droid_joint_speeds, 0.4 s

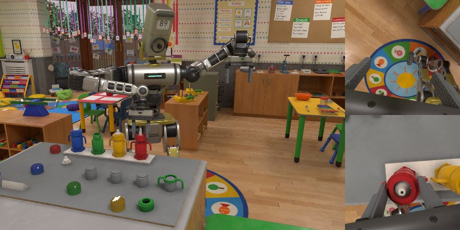R joints 94 35 -103 125 -109 85 111, 380 -113 132, 26 -9 -96, -32 -95 0, 53. L joints -1 118 20 105 123 -99 23, 337 386 371, 0 0 -100, 0 -100 0, 110. Torso joints 421. Base. Camera 1593 -222 571, -94 20 -27, 21 98 0

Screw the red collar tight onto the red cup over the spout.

[-0.01, -0.01, -0.01, -0.01, -0.01, 0.00, 0.00, 0.57, 0.00, 0.00, 0.00, 0.00, 0.00, 0.00, 0.00, 0.00, 0.000, 0.000, 0.000, 0.000]
